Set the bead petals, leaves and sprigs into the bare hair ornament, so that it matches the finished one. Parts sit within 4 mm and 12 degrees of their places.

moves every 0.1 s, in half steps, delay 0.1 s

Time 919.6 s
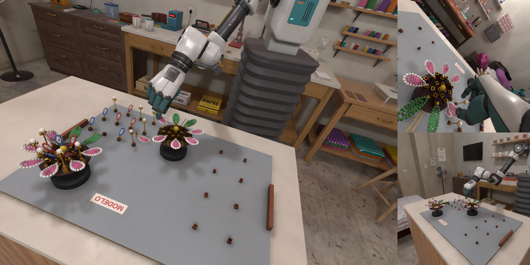C537 R483584380480598503462495408013t515527625i515566626m506544574r490540566l479539559e517562476

R470496519492534488500
R470496519492534488500
R470496519493534489500
R470496519491536490500
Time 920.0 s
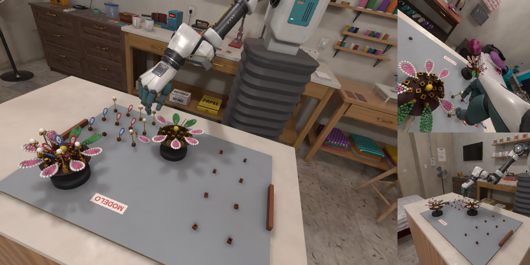C537 R476584384490600502440496420013t515527625i515566626m506544574r490540566l479539559e512560478

R470496519491536490500
R470496521491536490500
R470496521489534491500
R470496521487534491500
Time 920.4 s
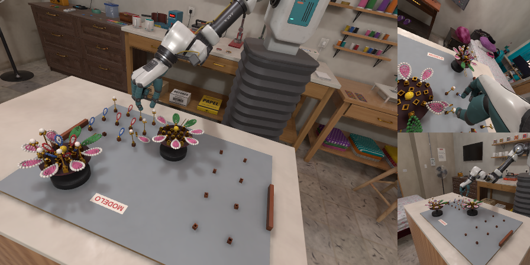C537 R471584387497600497423496436013t515527625i515566626m506544574r490540566l479539559e509558481

R472496518488534493500
R472496518488536493500
R472498520488536495500
R472498520486534495500
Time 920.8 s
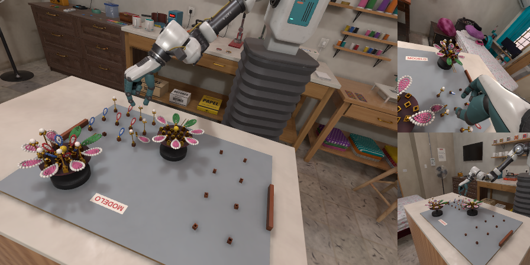C537 R463584391501599487408496461013t515527625i515566626m506544574r490540566l479539559e504555485

R472496520486534495500
R472496520487534497500
R472498520487536497500
R472502520485536500500
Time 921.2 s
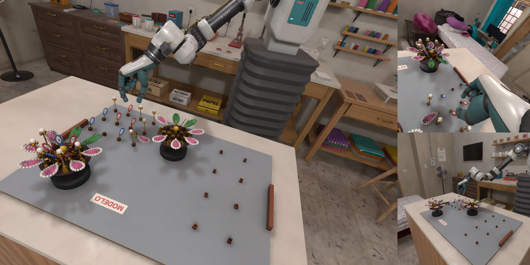C537 R457584395500597477401496485013t515527625i515566626m506544574r490540566l479539559e502553488

R474512520485534500500
R474530520485534500500
R474546520486534502500
R476558519486534502500
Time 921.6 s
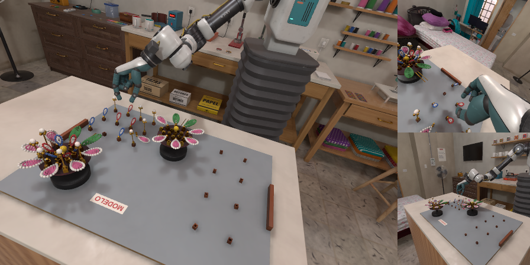C537 R451588399493594468401497511013t515527625i515566626m506544574r490540566l479539559e504555489

R480560516488530503500
R483550513490526503500
R489532507494516502500
R497518505496508501500
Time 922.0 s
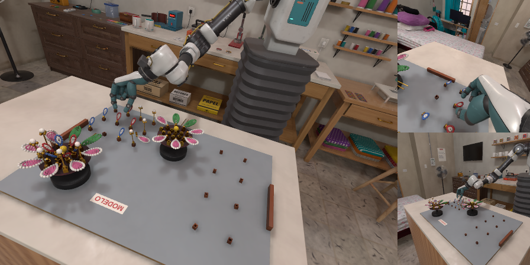C537 R446599402486592463405497530013t515527625i515566626m506544574r490540566l479539559e508559487

R501506502
R502500501
hold
hold
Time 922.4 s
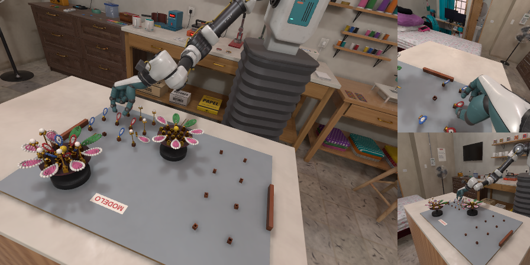C537 R445602402484591462406497533013t515527625i515566626m506544574r490540566l479539559e509560487

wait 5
R500498500
R498502501
R498504501
R500506500
R500508500
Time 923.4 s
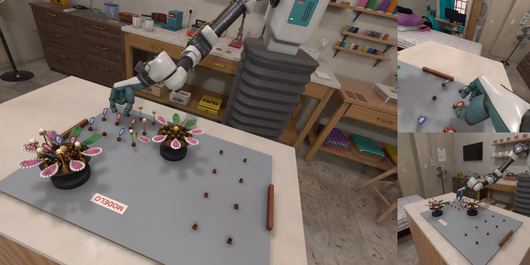C537 R445603402484591462406497533013t515527625i515566626m506544574r490540566l479539559e510560486

R501508502
R502506501
R502504501
R502502499
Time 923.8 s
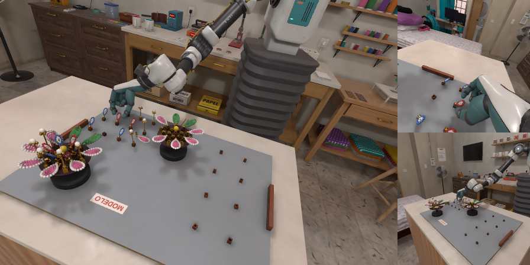C537 R445606402484591462406497533013t515527625i515566626m506544574r490540566l479539559e511561486

R502500499501502502500
hold
hold
hold
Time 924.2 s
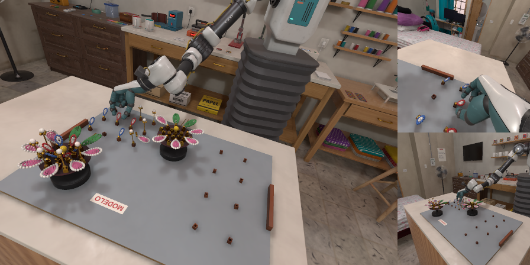C537 R445606402483591462406496534013t515527625i515566626m506544574r490540566l479539559e511561485

Rt500506500i500495500
hold
Ri500495500
Rt500505500i500494500
Rt500501499i500498499
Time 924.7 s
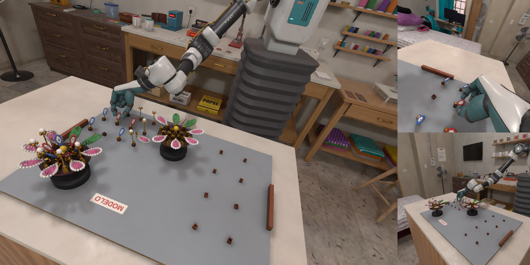C537 R445606402483591462406496534006t515532625i515562626m506544574r490540566l479539559e511561485

Rt500503499i500497499m500500498r500500499l500500499
Rr500500498l500500498
Rt500505499i500497499m500499497r500500497
hold
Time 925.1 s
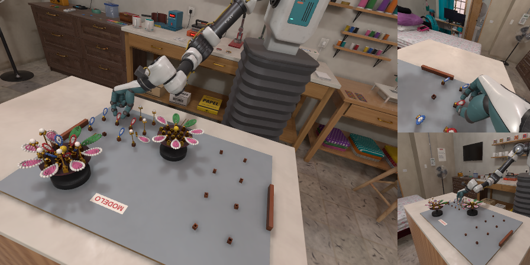C537 R445606402483591462406496534006t515532624i515561626m506544573r490540565l479539558e511561485

hold
R500494500506498498500
R499494496509498495500
R499494496507500496500
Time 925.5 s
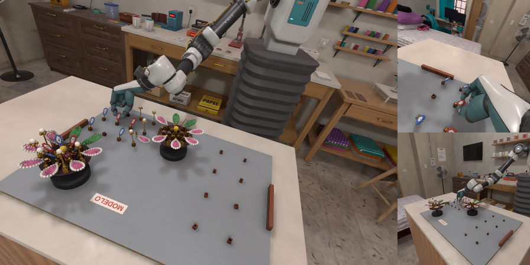C537 R444606402484592465406496533005t515533624i515561625m506543571r490540563l479539557e511561485

R504494499504500499500
R504492501
R502488501
R501480502
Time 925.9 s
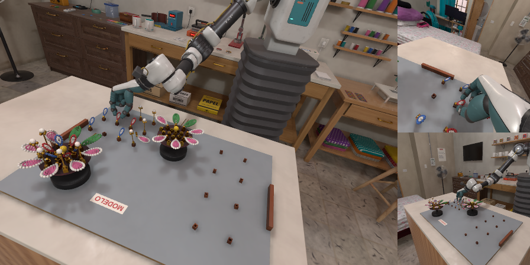C537 R444605402485593467406497533005t515533624i515561625m506543571r490540563l479539557e511560483

R502474501
R510466497
R521460492
R545452483
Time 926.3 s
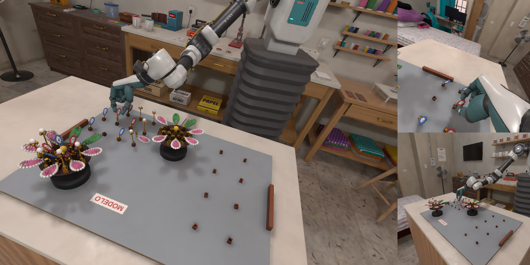C537 R446599401485593467406497533005t515533624i515561625m506543571r490540563l479539557e510559483

R568446475
R587440468502500499500
R594440466
R600438462
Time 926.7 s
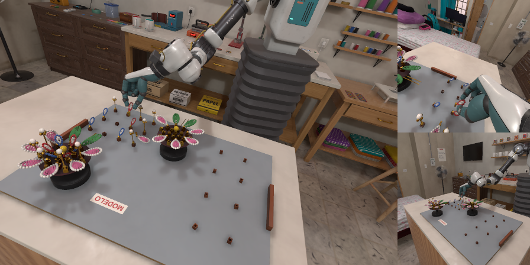C537 R462588395485593467406497533005t515533624i515561625m506543571r490540563l479539557e517563478

R598442463502502499500
R596452463
R598468463
R596492465
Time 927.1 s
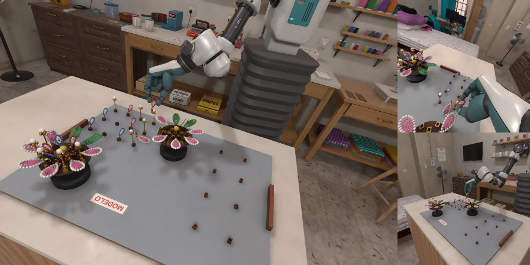C537 R482578387485594468406496534005t515533624i515561625m506543571r490540563l479539557e533567465

R592512466t501503499m500500499r500501499l500501499
R576522473
R557524480
R533516491
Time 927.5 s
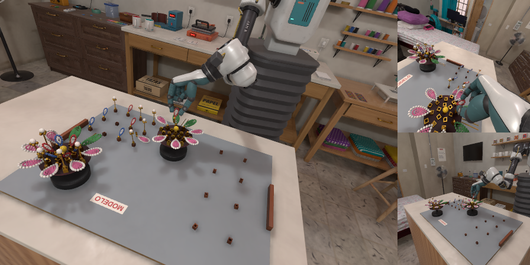C537 R498582381485594469406496534005t515532624i515561625m506543571r490541562l479540556e548568460

R515508496
R504502501
hold
hold
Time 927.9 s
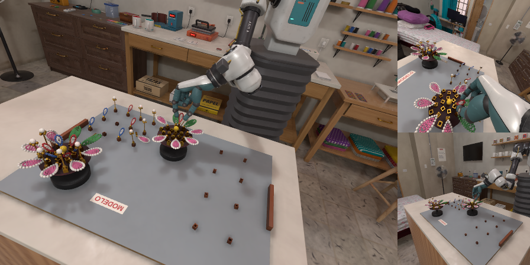C537 R500584380485594468406497534005t515532624i515561625m506543571r490541562l479540556e550569460

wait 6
R502498501501500502500
R502498499501500504500
R502500499501500504500
R502500501501502504500
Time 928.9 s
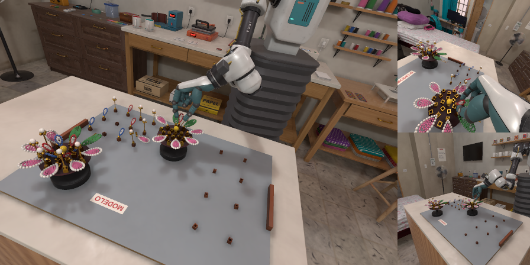C537 R499584380484594469406495534005t515532624i515561625m506543571r490541562l479540556e551569460

R502502501501500504500
R501504502
R501504502501500502500
R501504502
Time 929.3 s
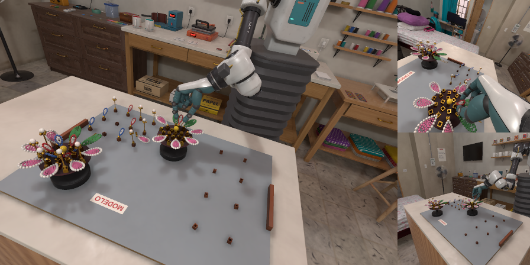C537 R499586380482594470406493534005t515532624i515561625m506543571r490541562l479540556e551569460

R502502501
R504500501
R504500501
R501500502
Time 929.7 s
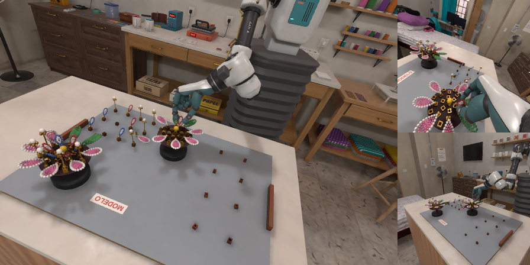C537 R499587380482594470406492534005t515532624i515561625m506543571r490541562l479540556e552569460

hold
R501498502
hold
hold
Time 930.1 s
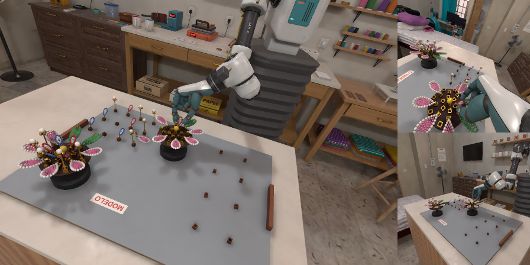C537 R499587380482594470406493534005t515532624i515561625m506543571r490541562l479540556e551569460

hold
R505498503
R503500503
R503502503
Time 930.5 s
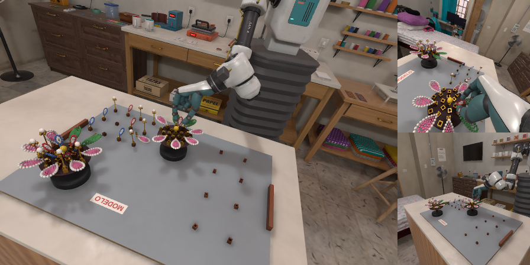C537 R499587380482594470406493534005t515532624i515561625m506543571r490541562l479540556e552569460

R502502501
R502502501
hold
hold
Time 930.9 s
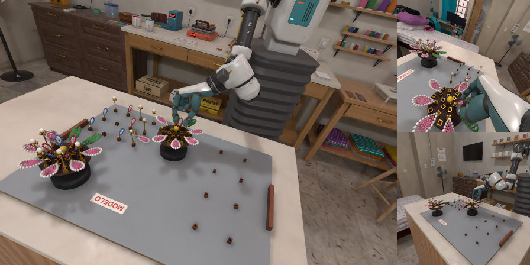C537 R499588380482594470406493534005t515532624i515561625m506543571r490541562l479540556e552569461

R502498501
hold
hold
hold
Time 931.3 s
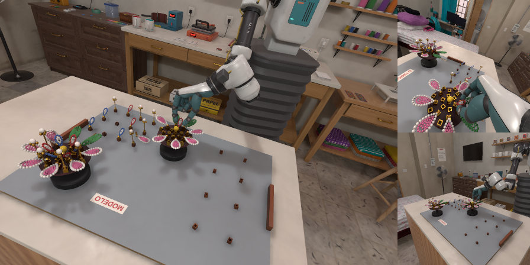C537 R499589380482594470406492534005t515532624i515561625m506543571r490541562l479540556e552569461

Rt500502500i500498500
Rt500501500i500499500
Rt500498500i500502500
Rt500496500i500504500
hold
Rt500498500
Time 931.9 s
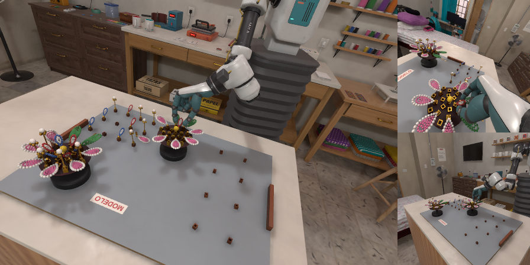C537 R499589380482594470406493534009t515530624i516563626m506543571r490541562l479540556e552569461

Rm500500502r500500502l500500501
Rl500499502
R502494501m500500502l500499503
R502492501m500500502r500500502
R501484502
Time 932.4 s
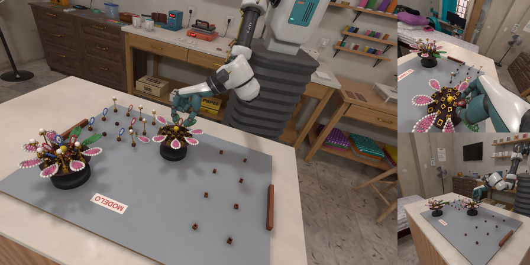C537 R499588380482594470406493534011t515529624i515565626m506543573r490541564l478539559e552569461

R497474503498500501500r500499501
R483464505t500498500i499501500r500499501
R460458507
R439464511
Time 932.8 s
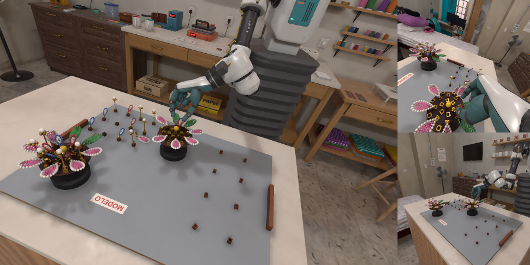C537 R495582381481593469406493534012t515527624i515566626m506543574r490540566l478539559e548568460

R419474514498502499500
R409486515496502499500
R405492516
R405496516498500501500
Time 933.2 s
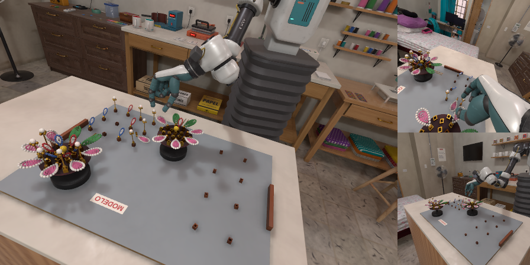C537 R477580383482593468407494535013t515527624i515566626m506543574r490540566l478539559e532565463

R405496516496500501500
R407508515496502499500
R407522515
R407538515498500501500
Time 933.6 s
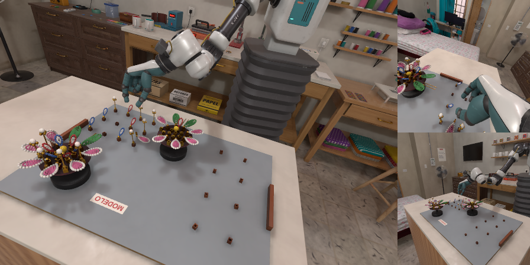C537 R457582386482592466407495536013t515527624i515566626m506543574r490540566l478539559e518559467

R405550516496500501500
R407558515
R411558514496502501500
R423554513
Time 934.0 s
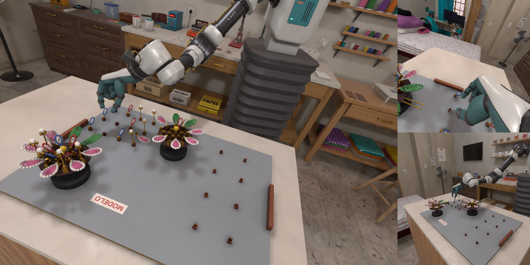C537 R436594389482592464407496536013t515527624i515566626m506543574r490540566l478539559e511555467

R441544510498500501500
R462530506498500501500
R485514504
R499504502
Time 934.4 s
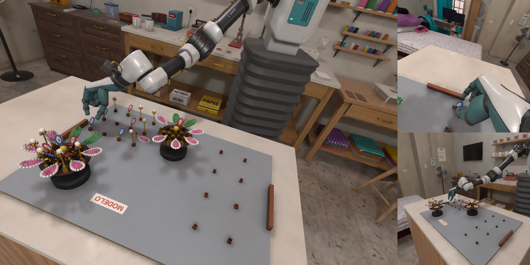C537 R427601390482591463407497537013t515527624i515566626m506543574r490540566l478539559e510551462

R502498501
hold
hold
hold
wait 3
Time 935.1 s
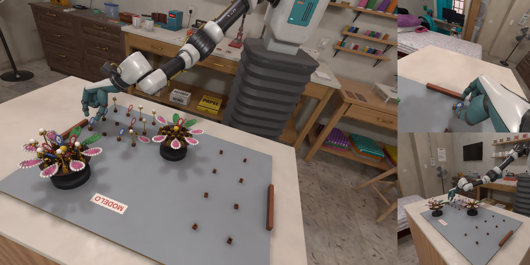C537 R427602390482591463407497537013t515527624i515566626m506543574r490540566l478539559e511551462

hold
R502498501
R502500501
R502502501
R502504501
R502506501
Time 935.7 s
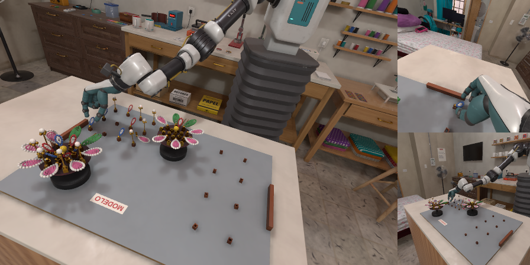C537 R426603390482591463407497537013t515527624i515566626m506543574r490540566l478539559e511551461

R502506501
R502506501
R502504501
hold
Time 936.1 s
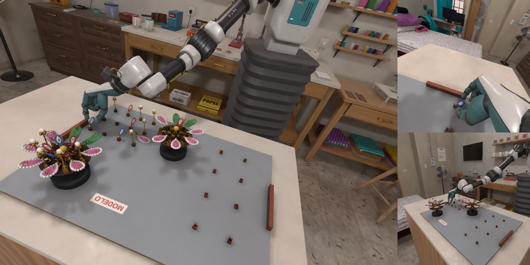C537 R426606390482591463407497537013t515527624i515566626m506543574r490540566l478539559e512550459

R503498503
hold
Rt500506500i501493500
hold
Ri501493500
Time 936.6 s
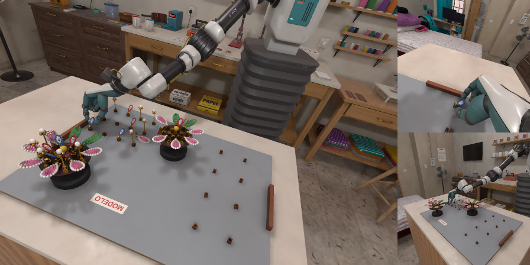C537 R426606390482591463407497537009t515529624i515564626m506543574r490540566l478539559e512551459

Rt500505500i501493500
Rt500503499i500495498r500500499
Rm500500498r500501498l501500499
Rl501500498
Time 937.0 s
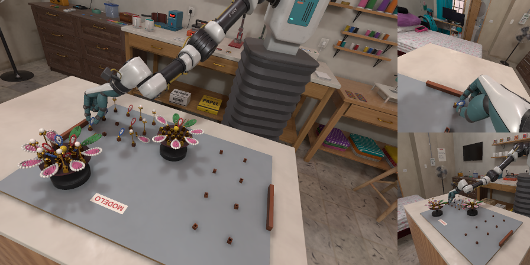C537 R426606390482591463407497537006t515531625i516559626m506543574r490540565l479539559e512551459

Ri500498499m500500497r500501498
hold
hold
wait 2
R504494505
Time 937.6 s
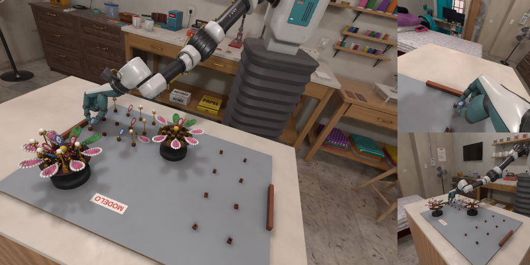C537 R426606390482591463407497537006t515531624i516559625m506544571r491541563l479539557e512551459

hold
hold
hold
Rt500502500i500499500
Rt499500500i500501500
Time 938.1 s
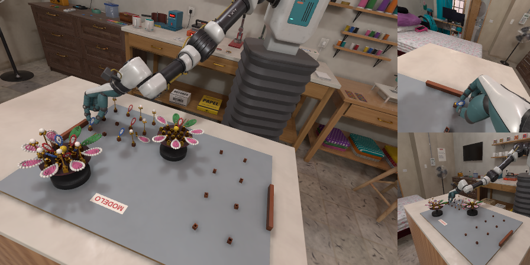C537 R426606390482591463407497537006t515531624i516560625m506544571r491541563l479539557e512551460

Rt500498500i500502500
Rt500496500i499504500
Rt500495500i499505500
Rt500497500i499505500m500500501r500500501
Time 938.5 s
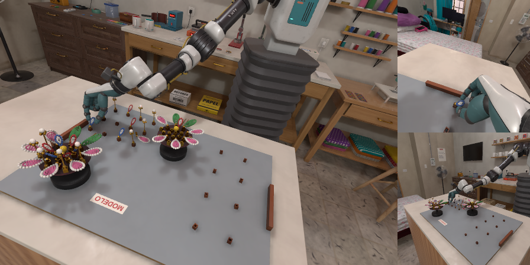C537 R426606390482591463407497537010t515528625i515562626m506544571r491541563l479539557e512551460

Rt500499500m500500502l500500501
Ri500502500r500500502l500500502
Rm500500502
Rr499499501
R504494501
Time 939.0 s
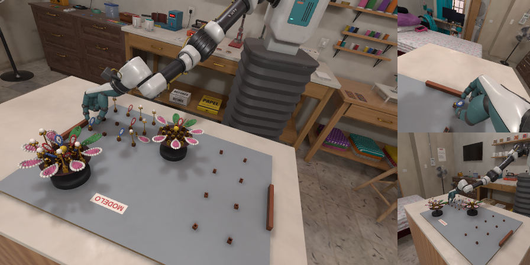C537 R426606390482591463407497537014t515526625i515566626m506544573r491541565l479539559e512551460

R504490501t500501500
hold
hold
R503494503
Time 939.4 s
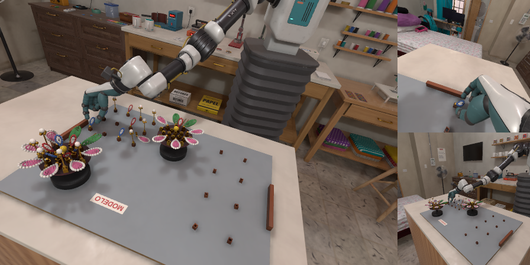C537 R427605390482591463407497537013t515527625i515566626m506544574r490540566l479539559e512551460

hold
Rr500500501
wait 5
R502496501499502502500
R504498501
R504500501501500502500
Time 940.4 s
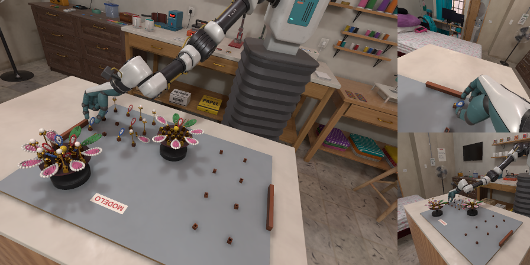C537 R426605390481591463407496537013t515527625i515566626m506544574r490540566l479539559e512551460

R503500503501500502500
hold
R503498503
hold
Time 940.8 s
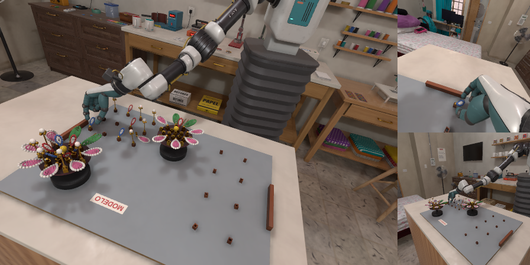C537 R427606390480591463407495537013t515527625i515566626m506544574r490540566l479539559e512551460

Rt500506500i500494500
hold
Rt500506500i500494500
Rt500506500i501494500
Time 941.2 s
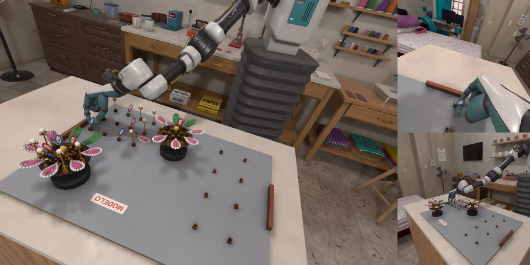C537 R427606390480591463407495537006t515532625i515562626m506544574r490540566l479539559e512551460

Rt501503499i501496499r500500499
Rm500500498r500500498l500500499
Rr500500497l500500498
Rt500503499m500500497
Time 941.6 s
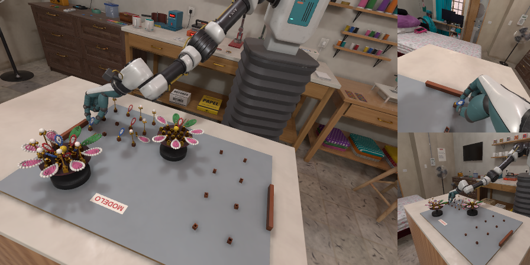C537 R427606390480591463407495537006t515532625i516561626m506544573r490540565l479539559e512551460

Rr500501498l500500498
hold
hold
R502494499503500497500
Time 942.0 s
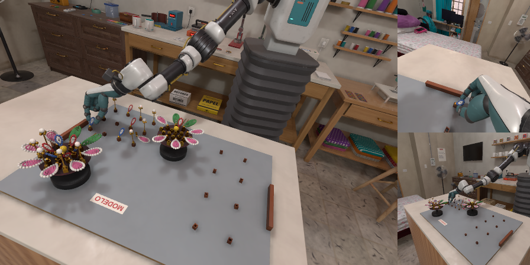C537 R427606390480591463407495537006t515532625i516561626m506544571r490541563l478539557e512551460

R500492500507500494500
hold
hold
R503492503
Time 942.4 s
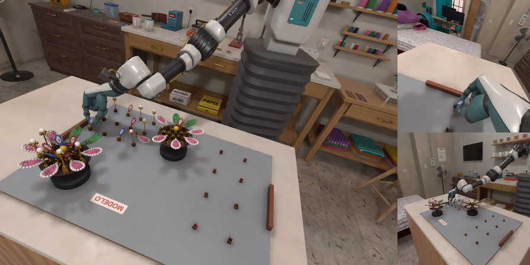C537 R426606390483592466407497537006t515532625i516561626m506544571r490541563l478539557e512549457

R503486503
R503478503
R505472503
R511464501502496499500
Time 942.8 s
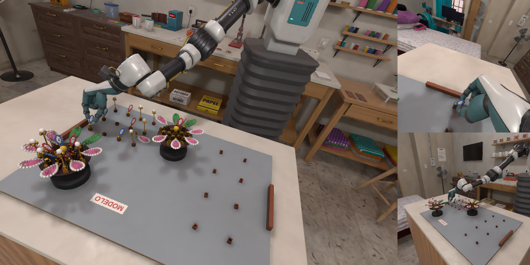C537 R426603390483592466407496537006t515532625i516561626m506544571r490541563l478539557e511550459

R520456499502492499500
R540448495500482500500
R559442494500472500500
R575438492500464500500
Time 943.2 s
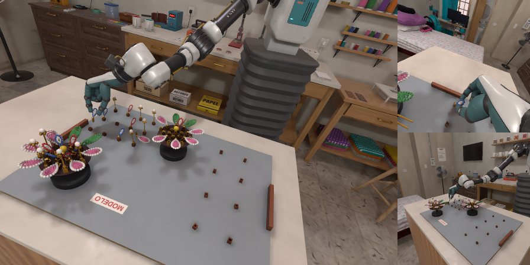C537 R434593389487593465404496526006t515532625i516561626m506544571r490541563l478539557e509553468

R580436488500462500500
R584438487500460500500
R583440485502460499500
R583452485502460499500
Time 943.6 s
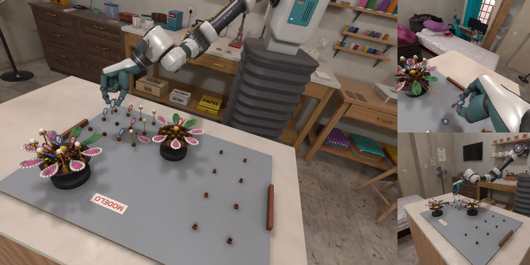C537 R449582386495593463400496502006t515532625i516561626m506544571r490541563l478539557e506555477

R581466486499460498500
R581482486499460498500
R581490486500460500500t502503499i500498499
R581496486500462500500
